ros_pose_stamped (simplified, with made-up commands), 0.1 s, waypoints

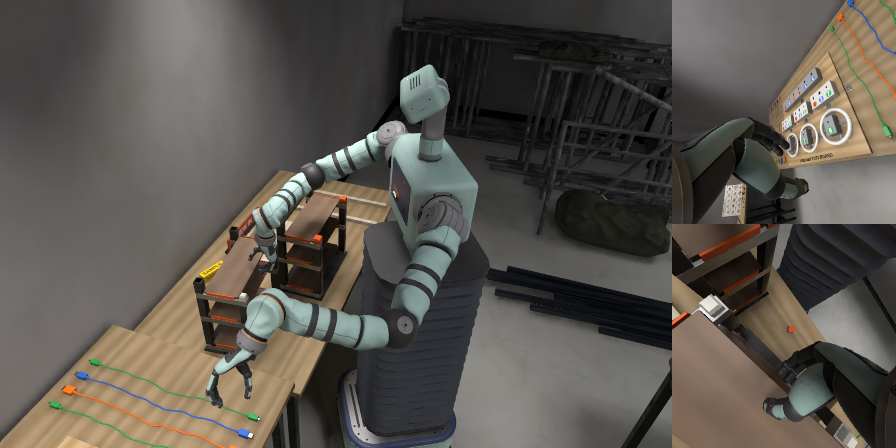R 514 -59 284, 65 -27 -71, -65 30 -70, 32, tips 12 17 104, 18 62 105, 3 62 105. L 565 544 432, -5 45 -89, -99 -13 -2, 44, tips 13 -11 105, 18 -67 105, 4 -67 105. Base. Camera 461 1197 1336, -13 -80 -59, -99 15 1
right_pose: {position: {x: 0.5138, y: -0.0592, z: 0.2837}, orientation: {x: -0.504, y: 0.777, z: -0.312, w: 0.213}}
right_gripper: {position: 0.0318}
right_thumb: {thumb_x: 0.0124, thumb_y: 0.0173, thumb_z: 0.1040}
right_index: {index_x: 0.0178, index_y: 0.0616, index_z: 0.1054}
right_middle: {middle_x: 0.0035, middle_y: 0.0617, middle_z: 0.1050}
left_pose: {position: {x: 0.5650, y: 0.5436, z: 0.4316}, orientation: {x: -0.733, y: 0.639, z: 0.169, w: 0.159}}
left_gripper: {position: 0.0439}
left_thumb: {thumb_x: 0.0127, thumb_y: -0.0109, thumb_z: 0.1045}
left_index: {index_x: 0.0176, index_y: -0.0673, index_z: 0.1052}
left_middle: {middle_x: 0.0036, middle_y: -0.0675, middle_z: 0.1054}
base: {forward: 0.0000, left: 0.0000, turn_left: 0.000}

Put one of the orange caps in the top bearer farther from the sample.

right_pose: {position: {x: 0.4953, y: -0.2022, z: 0.3683}, orientation: {x: -0.245, y: 0.932, z: -0.212, w: 0.163}}
right_gripper: {position: 0.0437}
right_thumb: {thumb_x: 0.0125, thumb_y: 0.0107, thumb_z: 0.1039}
right_index: {index_x: 0.0178, index_y: 0.0674, index_z: 0.1054}
right_middle: {middle_x: 0.0035, middle_y: 0.0681, middle_z: 0.1049}
left_pose: {position: {x: 0.5647, y: 0.5430, z: 0.4322}, orientation: {x: -0.730, y: 0.643, z: 0.171, w: 0.157}}
left_thumb: {thumb_x: 0.0127, thumb_y: -0.0114, thumb_z: 0.1045}
left_index: {index_x: 0.0175, index_y: -0.0671, index_z: 0.1052}
left_middle: {middle_x: 0.0037, middle_y: -0.0673, middle_z: 0.1053}
base: {forward: -0.0001, left: -0.0002, turn_left: 0.000}
